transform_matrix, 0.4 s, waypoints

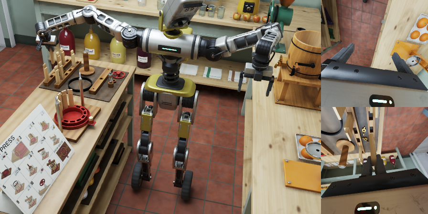R -73 -763 217, -49 -8 -87, 15 -99 0, 13. L 366 424 427, 0 0 -100, 0 100 0, 110. Base. Camera 1711 254 1273, -79 -14 -60, -21 98 5
right matrix: 0.857 0.149 -0.494 -0.073 0.128 -0.989 -0.076 -0.763 -0.500 0.002 -0.866 0.217; gripper: 0.013
left matrix: -1.000 0.000 0.000 0.366 0.000 1.000 0.001 0.424 0.000 0.001 -1.000 0.427; gripper: 0.110
base: 0.000 0.000 0.000

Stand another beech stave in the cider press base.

right matrix: 0.730 0.537 -0.422 0.040 0.463 -0.844 -0.272 -0.705 -0.502 0.003 -0.865 0.299; gripper: 0.000
left matrix: -1.000 0.000 0.000 0.366 0.000 1.000 0.000 0.424 0.000 0.000 -1.000 0.427
